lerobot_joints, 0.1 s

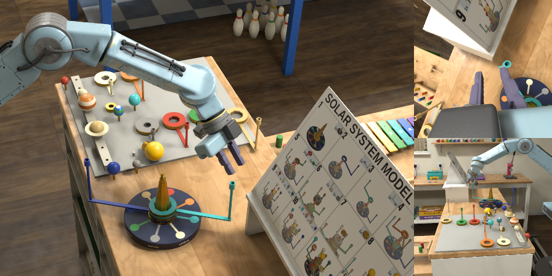R joints 1 48 -16 72 -40 43 57, 743 -205 184, 34 -54 -77, -84 -54 0, 28. Torso joints 494. Base. Camera 239 -1226 1236, 29 70 -66, 94 -35 4
{"j1.pos": 0.9, "j2.pos": 47.8, "j3.pos": -15.9, "j4.pos": 71.9, "j5.pos": -40.2, "j6.pos": 43.3, "j7.pos": 56.9, "grip.pos": 39, "t1.pos": 494.1, "forward.pos": 0.0, "left.pos": 0.0, "turn_left.pos": 0.0}

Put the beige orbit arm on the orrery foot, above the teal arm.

{"j1.pos": 1.8, "j2.pos": 47.2, "j3.pos": -10.2, "j4.pos": 73.4, "j5.pos": -40.1, "j6.pos": 35.6, "j7.pos": 50.5, "grip.pos": 39, "t1.pos": 494.0, "forward.pos": 0.0, "left.pos": 0.0, "turn_left.pos": 0.0}
